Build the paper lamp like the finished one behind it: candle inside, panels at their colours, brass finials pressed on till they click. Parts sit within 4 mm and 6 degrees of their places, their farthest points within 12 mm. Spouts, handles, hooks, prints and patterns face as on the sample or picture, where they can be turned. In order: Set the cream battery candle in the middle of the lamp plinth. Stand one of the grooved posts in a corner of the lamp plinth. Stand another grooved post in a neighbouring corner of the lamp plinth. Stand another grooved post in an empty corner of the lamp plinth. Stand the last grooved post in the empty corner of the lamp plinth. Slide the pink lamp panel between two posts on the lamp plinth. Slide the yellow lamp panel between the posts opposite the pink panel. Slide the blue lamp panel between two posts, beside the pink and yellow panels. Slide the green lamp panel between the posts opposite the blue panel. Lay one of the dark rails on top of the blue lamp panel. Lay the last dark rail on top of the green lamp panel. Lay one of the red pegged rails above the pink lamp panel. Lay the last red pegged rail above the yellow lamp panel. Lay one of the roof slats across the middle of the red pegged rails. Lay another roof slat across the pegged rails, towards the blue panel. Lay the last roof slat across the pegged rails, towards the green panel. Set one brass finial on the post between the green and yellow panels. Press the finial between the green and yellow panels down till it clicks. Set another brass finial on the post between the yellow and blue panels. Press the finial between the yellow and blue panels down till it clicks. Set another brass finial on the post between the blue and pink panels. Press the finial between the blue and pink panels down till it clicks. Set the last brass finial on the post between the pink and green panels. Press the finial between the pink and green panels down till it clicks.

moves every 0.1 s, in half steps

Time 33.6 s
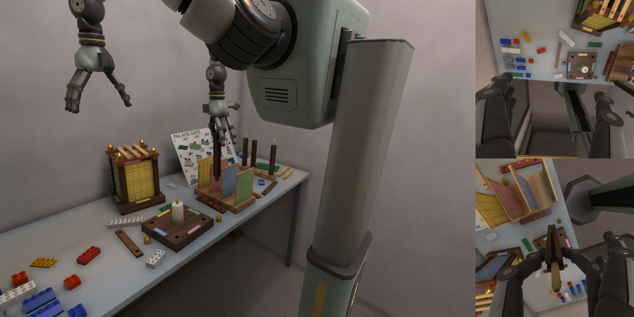C522 R483570477504600497558495418016t500480644i523581644m500514645r477577645e529463527 L408532421500600500564500577126t500576645i523426647m500426647r477426647e431442352

R463554420498476502500t500524489m500465479r500501500e420552449
R470554430500476502500t500527486i500498501m500461475e430550448
R474558440500480502500t500528485m500460473e440544448
R478558452500484502500e452544454
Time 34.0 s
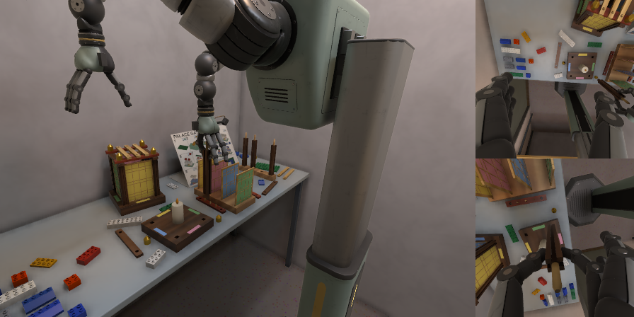C522 R475582462504600497570495429015t500481643i523578645m500514645r477578645e513473516 L408532421500600500564500577126t500576645i523426647m500426647r477426647e431442352

R484560462498484500500t500528486e464544466
R490556474498486500500
R496548486500490502500
R500536492500494502500
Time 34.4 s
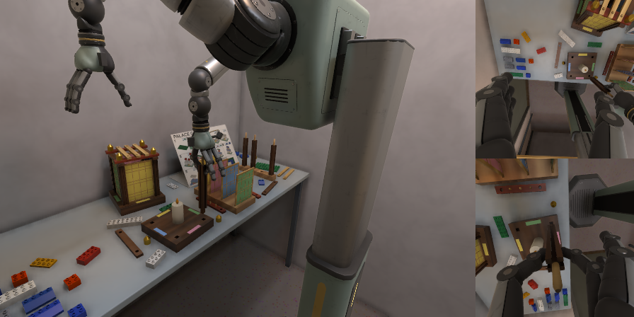C522 R472594457504600497576495436015t500481643i523578645m500514645r477578645e507481509 L408532421500600500564500577126t500576645i523426647m500426647r477426647e431442352

R504520496t500525488m500462476r500499500
Rt500519492i500497501m500469483r500497501
Rt500514495i500495502m500477489r500496502
Rt500511497i500497501m500481492r500498501
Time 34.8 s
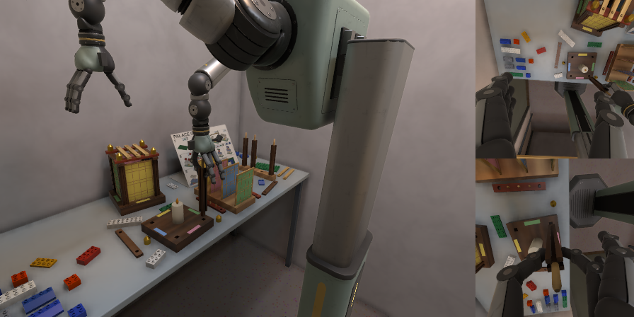C522 R472596457504600497577495436016t500480644i523575646m500514645r477575646e506484508 L408532422500600500564500577126t500576645i523426647m500426647r477426647e431442352

Rt500512496i500501500r500501500
Rr500502499
R504498502
R506498504
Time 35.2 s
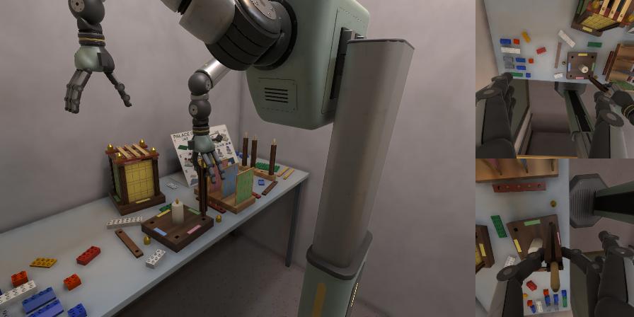C522 R473596457504600497577495436017t500480644i523576646m500514645r477576646e506483509 L408532421500600500564500577126t500576645i523426647m500426647r477426647e431442352

hold
hold
Ri500501499r500501499
hold
R502504502500498502500
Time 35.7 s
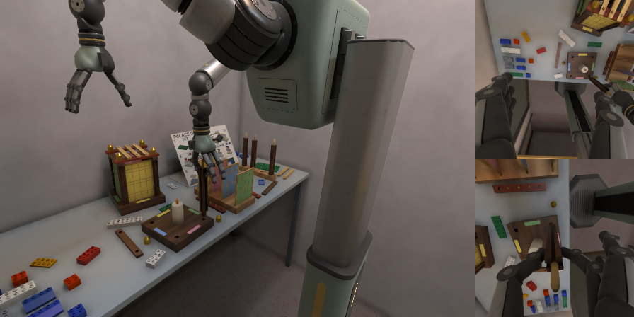C522 R473596457504600497577495436017t500480644i523577645m500514645r477577645e506483509 L408532421500600500564500577126t500576645i523426647m500426647r477426647e431442352

R502512506
R504512508500498502500
hold
hold
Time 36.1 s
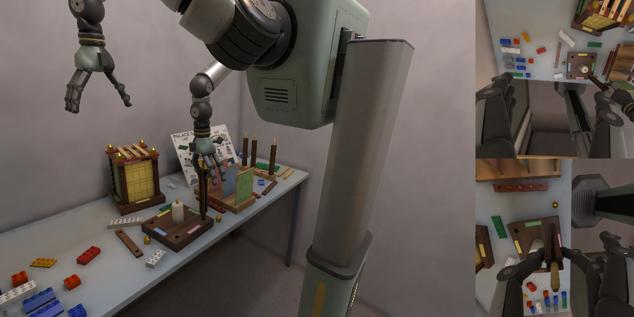C522 R473598458503600497578496437017t500480644i523577645m500514645r477577645e507485510 L408532422500600500564500577126t500576645i523426647m500426647r477426647e431442352

hold
R502500500498502502500
R500504500
R502510502
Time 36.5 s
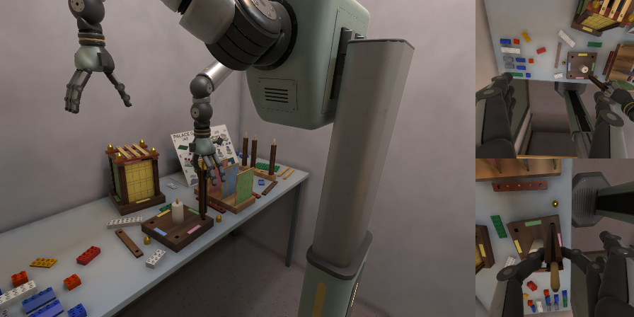C522 R472599458502600497577496437017t500480644i523577645m500514645r477577645e507485510 L408532421500600500564500577126t500576645i523426647m500426647r477426647e431442352

R504514500
R504514500
R504514500
R502516500
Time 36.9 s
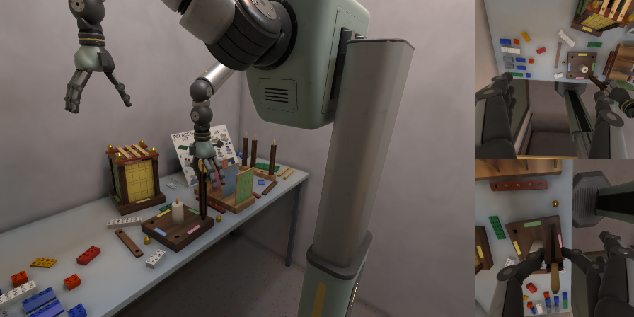C522 R472602458502600496577496437016t500480644i523577645m500514645r477577645e507487510 L408532421500600500564500577126t500576645i523426647m500426647r477426647e431442352

R504520500t500515495m500479491
R506526502t500517493m500475488
R506530502t500520492m500471485
R506532502t500523490m500467482
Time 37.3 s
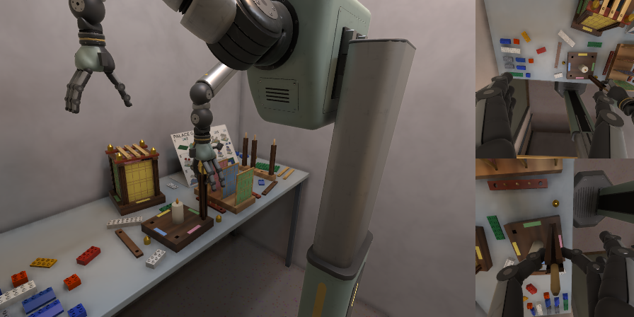C522 R472604458502600497577496437015t500481644i523577645m500514644r477577645e506489509 L408532421500600500564500577126t500576645i523426647m500426647r477426647e431442352

R506532502t500525488m500464478
R508526502t500528486m500461475
hold
hold
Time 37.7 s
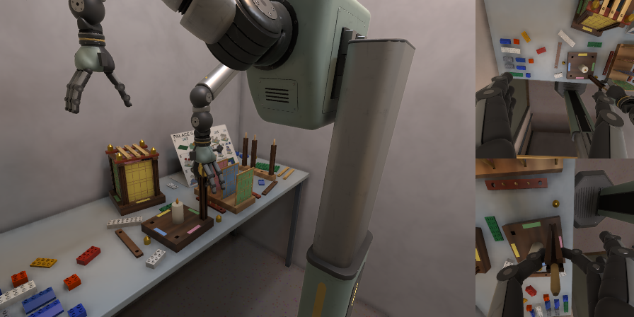C522 R472606458502600497577496437015t500481643i523577645m500514644r477577645e506491509 L408532421500600500564500577126t500576645i523426647m500426647r477426647e431442352

hold
R504506500
R504502500498500500500t500521490m500469483
R504502500t500507498m500488496
R504502500500500502500t500499500m500499500
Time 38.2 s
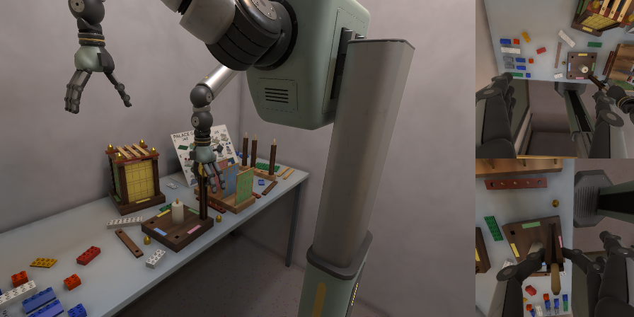C522 R473606458502600496577496437016t500481643i523577645m500514644r477577645e507491510 L408532422500600500564500577126t500576645i523426647m500426647r477426647e431442352

Rm500499500
Rm500500499
Rt500500499
Rt500497500i500503499m500503500r500503499
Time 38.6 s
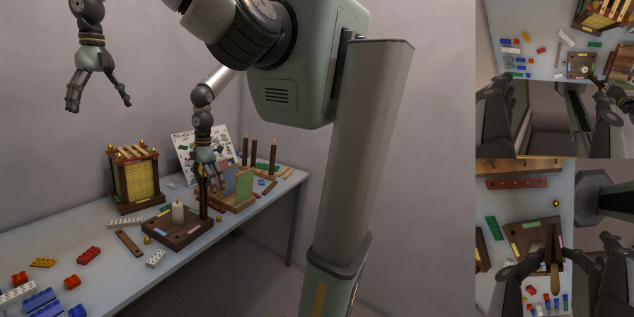C522 R473606458501600496577497437019t500479643i523577645m500516644r477577645e507491510 L408532421500600500564500577126t500576645i523426647m500426647r477426647e431442352

Rt500495500m500505501
Rm500506501
Ri500506497m500505501r500506497
R502496500t500499501i500514492m500504501r500513493
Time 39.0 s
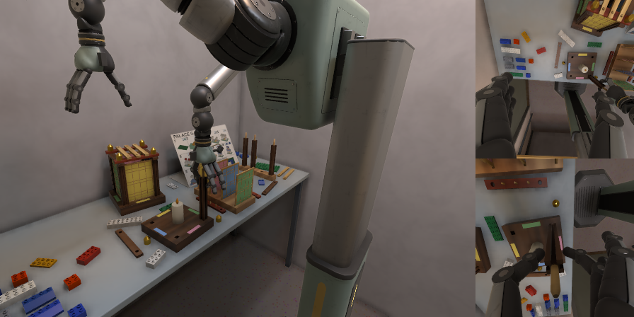C522 R473607458501600496577497437029t500474643i523581644m500521645r477581643e507491510 L408532422500600500564500577126t500576645i523426647m500426647r477426647e431442352

R502482500t500499501i500514492m500503501r500516490
R502466500i500513491r500515490
R504454500t500499501i500510492m500502501r500511492e502464504 Le498500508
R504446502i500507494
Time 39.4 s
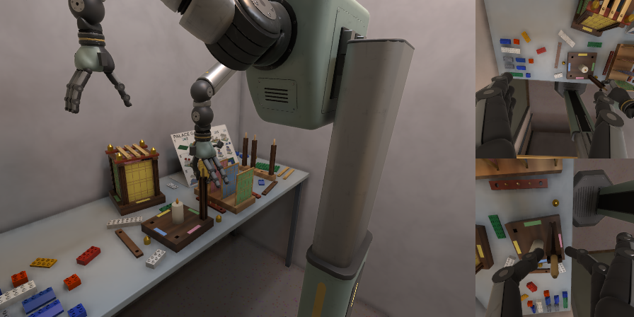C522 R473601458501600496577497437033t500473644i523597633m500524646r477599632e507487510 L408532422500600500564500577126t500576645i523426647m500426647r477426647e431442352

R502440502i500505496r500503497
R502442502
R504446504500502500500r500501499
R508450508500506500500t500498500m500502500
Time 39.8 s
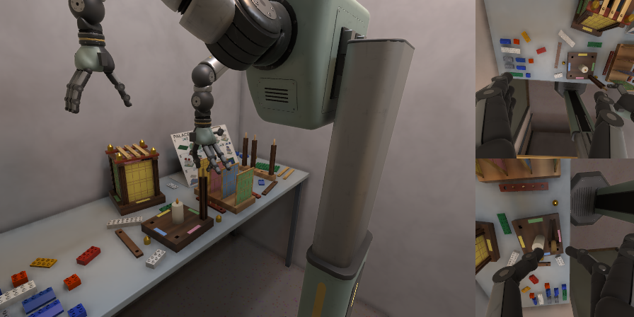C522 R473588459501600496577497436034t500473645i523603629m500525647r477599632e509478512 L408532421500600500564500577126t500576645i523426647m500426647r477426647e431442352

R510456520500508500500t500495500m500506500
R514462532500510498500t500494500m500506500r500503497
R520466548500514498500
R526468562500518500500r500503497e548474544
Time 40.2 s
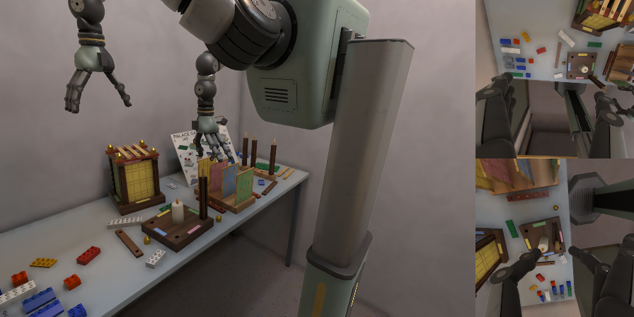C522 R475580465501600496572496430045t500468645i523602629m500531647r477600631e515473518 L408532421500600500564500577126t500576645i523426647m500426647r477426647e431442352

R535470576500520500500
R539474588500524500500
R541480598500528498500
R543484600502530498500
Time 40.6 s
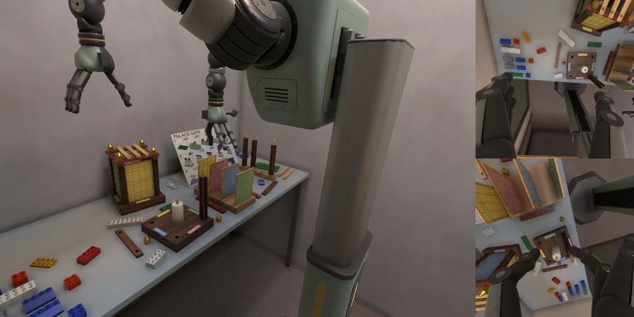C522 R483574483501600495558496419046t500467645i523602629m500531647r477600631e531469531 L408532422500600500564500577126t500576645i523426647m500426647r477426647e431442352

R545486600502532498500e582490543
R543490602500534500500e586492539
R543492602500534500500
R543494600500534498500
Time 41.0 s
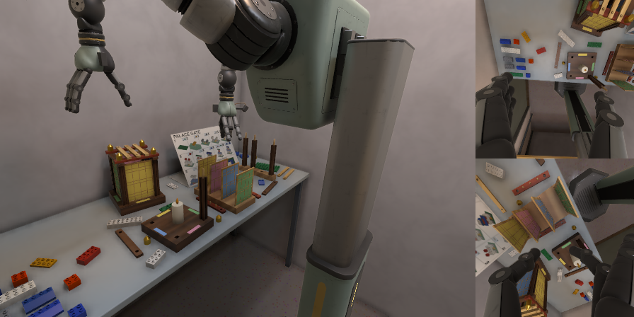C522 R492572505500600495536496407046t500467645i523602629m500531647r477600631e551467540 L408532422500600500564500577126t500576645i523426647m500426647r477426647e431442352

R543496602502536498500
R543498602502536498500
R545498602500536500500e566506512
R543498600500536500500
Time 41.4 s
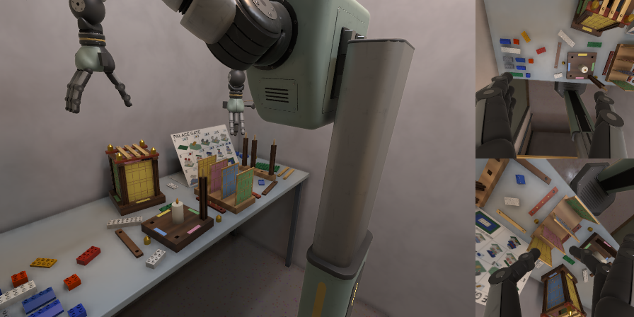C522 R501571528499600495509495401046t500467645i523602629m500531647r477600631e568469544 L408532422500600500564500577126t500576645i523426647m500426647r477426647e431442352

R543500600502536498500
R543502600502536498500
R541504598500536500500
R543506600500536500500e528510502
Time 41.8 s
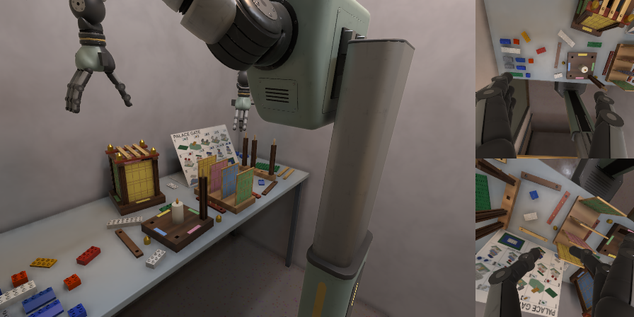C522 R510572549498600495482495402046t500467645i523602629m500531647r477600631e579472545 L408532422500600500564500577126t500576645i523426647m500426647r477426647e431442352

R543508600502534498500e520508502
R543508600502532498500e510512502
R543512598500532500500e502514502
R541514596500532500500e496518502
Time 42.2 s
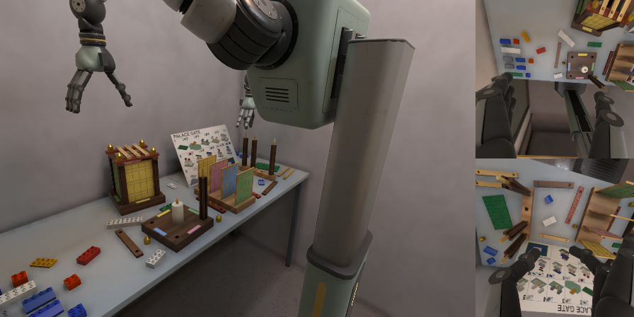C522 R519574572498600495458494409046t500467645i523602629m500531647r477600631e583474545 L408532422500600500564500577126t500576645i523426647m500426647r477426647e431442352

R539518592502528500500e488528504
R537524588502526500500
R531528574500522500500
R524530558500518500500
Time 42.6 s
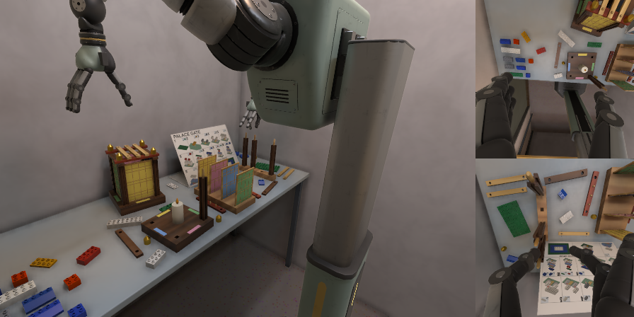C522 R527579591496600495441494419046t500467645i523602629m500531647r477600631e580480546 L408532422500600500564500577126t500576645i523426647m500426647r477426647e431442352

R520532542502514498500
R516536530502512498500e470536502
R510542516502508500500e478538502
R506546506502506500500
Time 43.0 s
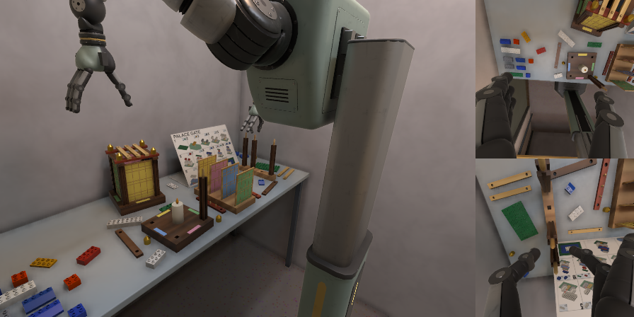C522 R530588599497600496434495425046t500467645i523602629m500531647r477600631e575487547 L408532422500600500564500577126t500576645i523426647m500426647r477426647e431442352

R502542500
R502534498
R500518496500500502500
R500504498
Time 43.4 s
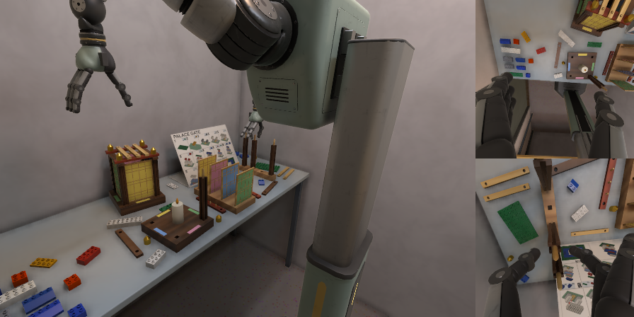C522 R530595599497600496433495426046t500467645i523602629m500531647r477600631e573491547 L408532422500600500564500577126t500576645i523426647m500426647r477426647e431442352

hold
hold
hold
hold
R500496494
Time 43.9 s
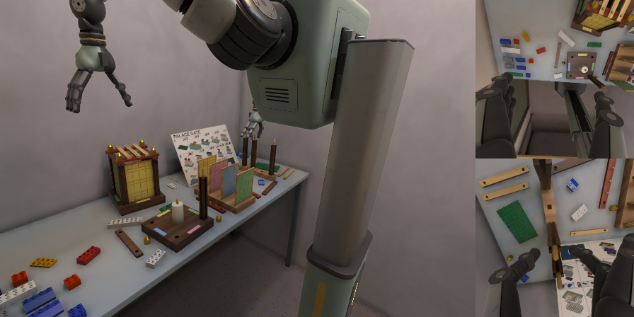C522 R530595599496600496433494426046t500467645i523602629m500531647r477600631e573491547 L408532422500600500564500577126t500576645i523426647m500426647r477426647e431442352

hold
R500496494
hold
hold
hold
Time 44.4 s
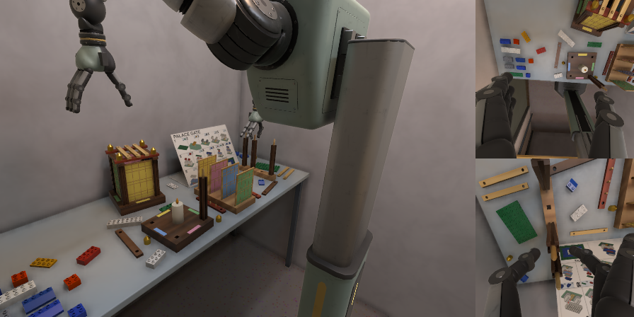C522 R530595599496600496433494426046t500467645i523602629m500531647r477600631e574491547 L408532422500600500564500577126t500576645i523426647m500426647r477426647e431442352

R502510498500498500500
R502524498500494500500
R502536496500494500500
R502542496500496500500t500502500m500498500r500502498
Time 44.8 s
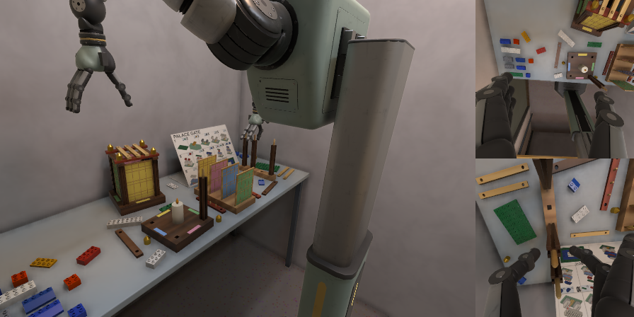C522 R530600599496600496436494424046t500467645i523602629m500531647r477600631e571494546 L408532422500600500564500577126t500576645i523426647m500426647r477426647e431442352

R502536498t500505500m500495500
R500528498
R502514496t500501500m500499500
R502502496t500508498i500499501m500488497r500502498
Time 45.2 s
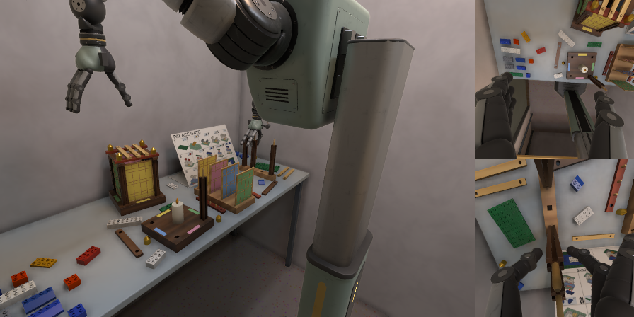C522 R530607599497600495436494423039t500470645i523602629m500527647r477599632e569498546 L408532422500600500564500577126t500576645i523426647m500426647r477426647e431442352

Rt500501500i500500499m500499500r500503497
Rt500505499i500499500m500493499r500503497
Rt500514496i500498502m500481493r500501499
Rt500502501i500503497m500499501r500504496
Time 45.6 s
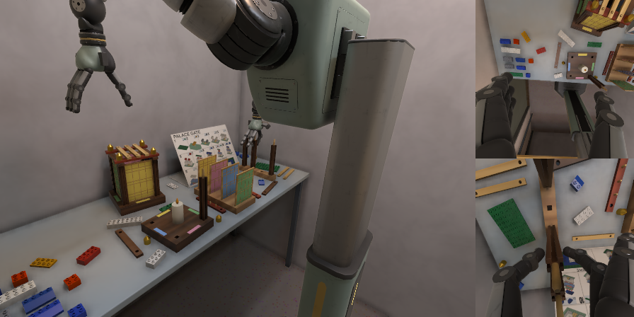C522 R530607599496600496436494423023t500477644i523598633m500517644r477598633e569498546 L408532422500600500564500577126t500576645i523426647m500426647r477426647e431442352

Ri500504496m500501502
Rt500507498i500502498m500489497r500503497
Rt500522492i500499501m500469485r500501500
Rt500531485i500497503m500459474r500497502
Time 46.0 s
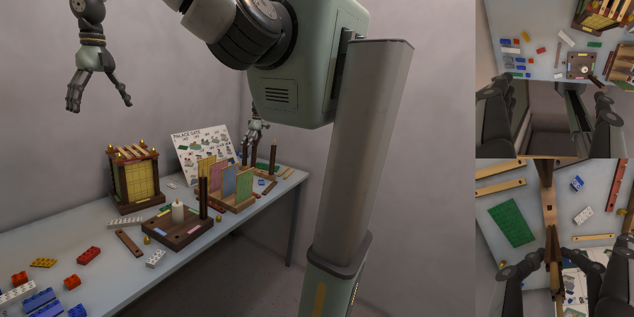C522 R530607599497600496436494423017t500479644i523598634m500514645r477597634e569498546 L408532422500600500564500577126t500576645i523426647m500426647r477426647e431442352

Rt500527487i500495504m500465478r500495504
Rt500522491i500493505m500471485r500494505
R500486496t500516494i500493505m500478490r500493505
R500474496
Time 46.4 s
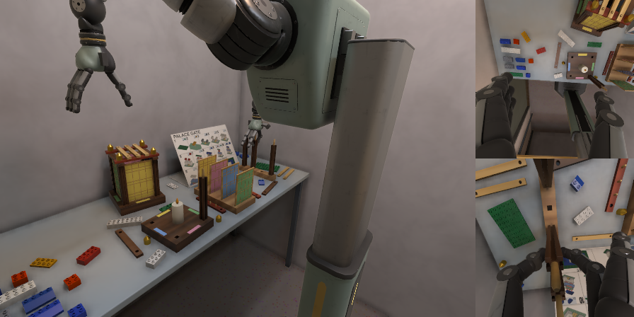C522 R530606599497600496436494423016t500480644i523591639m500514645r477591638e569498546 L408532422500600500564500577126t500576645i523426647m500426647r477426647e431442352

R502460498i500496503r500496502
R502452498500498500500t500516494r500496502
R500456498i500499500r500496502
R502466496i500501499r500495503
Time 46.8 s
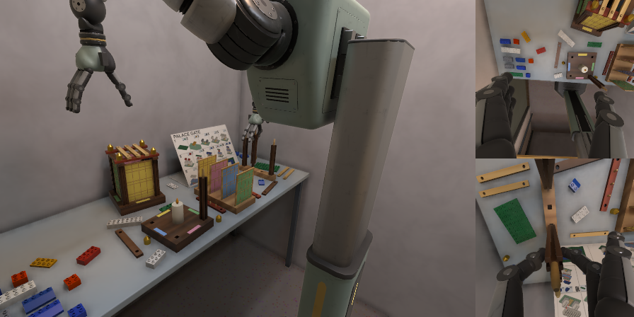C522 R530598599496600496437494423016t500480644i523587641m500514645r477586641e572493546 L408532422500600500564500577126t500576645i523426647m500426647r477426647e431442352

R502482496t500518493i500501499m500475488r500495503
Rt500521491i500497502m500471484
Rt500523489m500467481
Rt500526487m500464477
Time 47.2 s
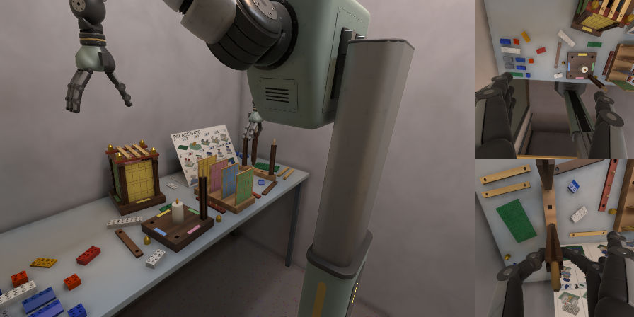C522 R530596599497600496437494423015t500480644i523586642m500514645r477581644e573492546 L408532422500600500564500577126t500576645i523426647m500426647r477426647e431442352

R500494496t500529485i500499500m500460473
R496484490500498500500m500460474
R488472480500494500500t500528486
R478458464500490500500i500497501
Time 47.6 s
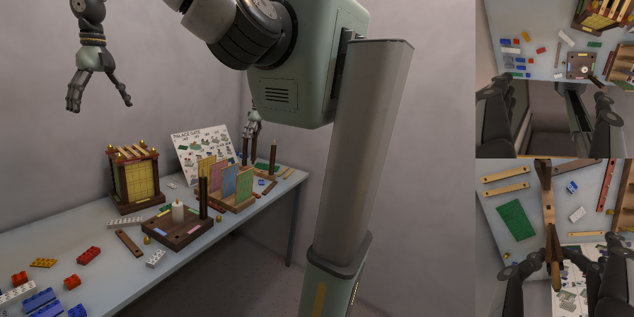C522 R529593597497600495438494421015t500481644i523584642m500514645r477581644e574490547 L408532422500600500564500577126t500576645i523426647m500426647r477426647e431442352

R468448448500486500500
R460440436500482500500i500495502
R451436428500478500500e500458498
R451434426500476500500
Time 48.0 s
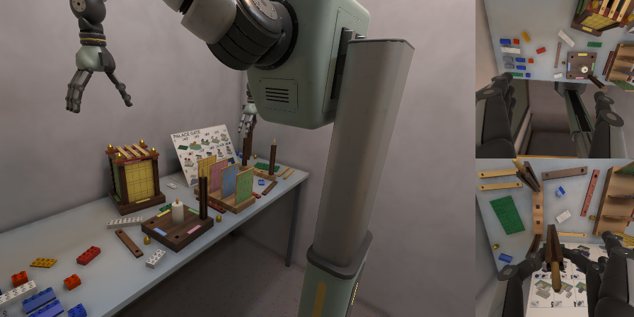C522 R520581585497600495449495414015t500481644i523580644m500514645r477581644e578482546 L408532422500600500564500577126t500576645i523426647m500426647r477426647e431442352

R449434426500474500500
R449436426500472500500
R449438424498472500500
R449442422498472498500e462460492
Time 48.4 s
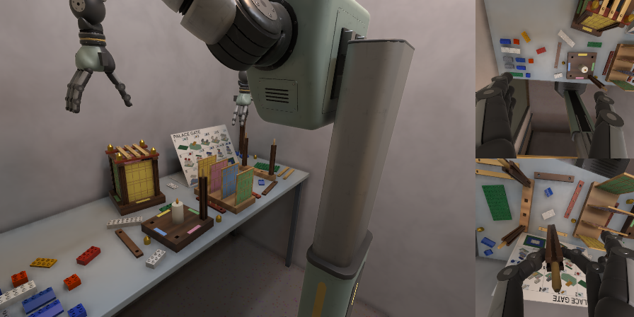C522 R509568569498600495467495406015t500481644i523579644m500514645r477581644e576475546 L408532422500600500564500577126t500576645i523426647m500426647r477426647e431442352

R447444422498472498500e454452488
R445448420500470500500e452456486
R447456420500470500500e452460484
R447462420498470500500e446458480
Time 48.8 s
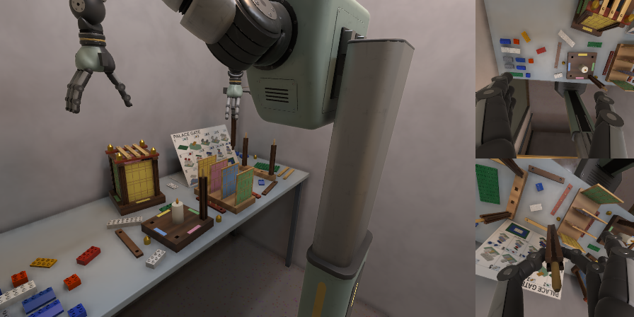C522 R497557552500600495489495401015t500481644i523579644m500514645r477581644e567465543 L408532422500600500564500577126t500576645i523426647m500426647r477426647e431442352

R447468422498470500500e442464478
R449474424498472500500
R451480424500474500500
R449488422500472500500
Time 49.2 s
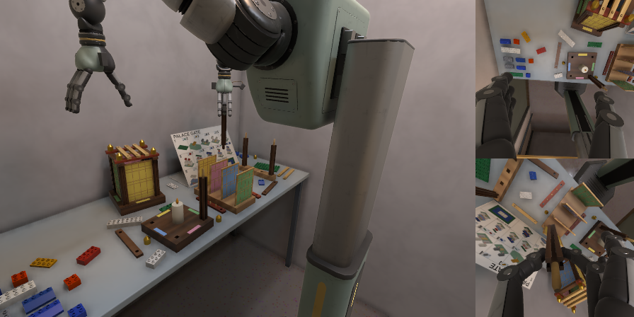C522 R485552536502600495510495401015t500481644i523579644m500514645r477581644e556459539 L408532422500600500564500577126t500576645i523426647m500426647r477426647e431442352

R447496420498470500500
R443502414498470500500
R443510414500470500500e426496465
R445516416500470502500e426500461
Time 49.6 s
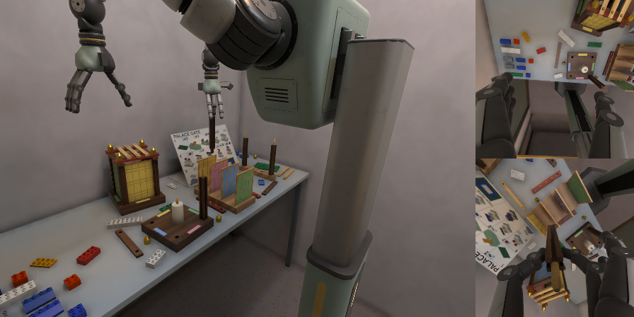C522 R473552518504600495532494406015t500481644i523579644m500514645r477581644e541458532 L408532422500600500564500577126t500576645i523426647m500426647r477426647e431442352

R447522418498472502500e428510461
R451528422498472500500e428514457
R453534426500472500500e428522455
R453538428500474502500e432524452
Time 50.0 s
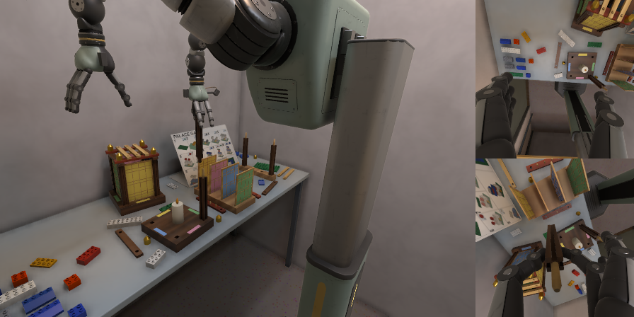C522 R461559501505600496552494415015t500481644i523579644m500514645r477581644e525460523 L408532422500600500564500577126t500576645i523426647m500426647r477426647e431442352

R458542434500478502500
R462546438500478502500
R466552442498478500500e446546456
R470556450498480500500e452548458
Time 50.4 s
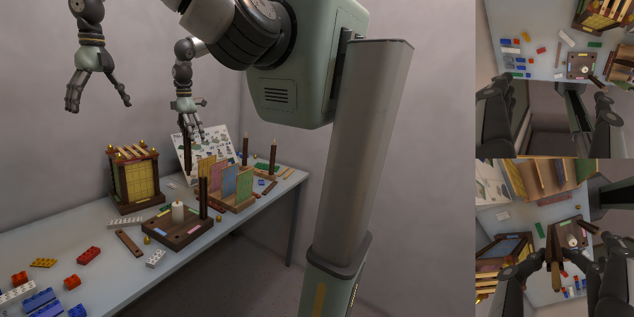C522 R451569488506600496566494425015t500481644i523579644m500514645r477581644e512467513 L408532421500600500564500577126t500576645i523426647m500426647r477426647e431442352

R476558458500482502500e458548460
R480562466500482502500e462544458
R484568470500484502500
R490570478500486502500
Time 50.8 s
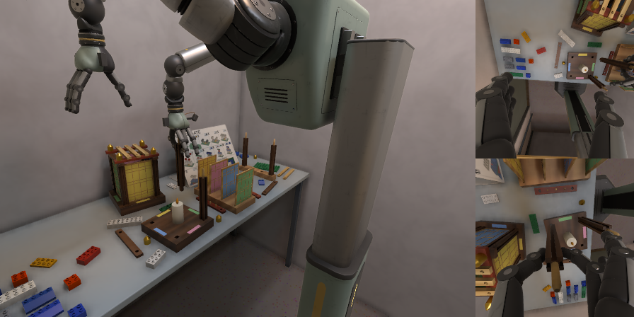C522 R446583480506600497575494434015t500481644i523579644m500514645r477581644e504477505 L408532422500600500564500577126t500576645i523426647m500426647r477426647e431442352

R496570484500486500500
R500556492500488500500
R502538496500492502500
R504518500
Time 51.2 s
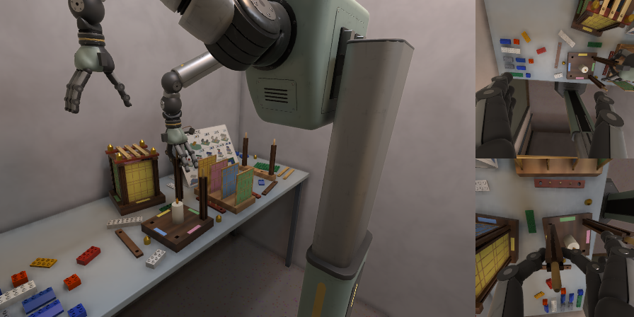C522 R444596478506600498581494441015t500481644i523579644m500514645r477581644e501485500 L408532421500600500564500577126t500576645i523426647m500426647r477426647e431442352

R504504500
hold
hold
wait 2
R504498502
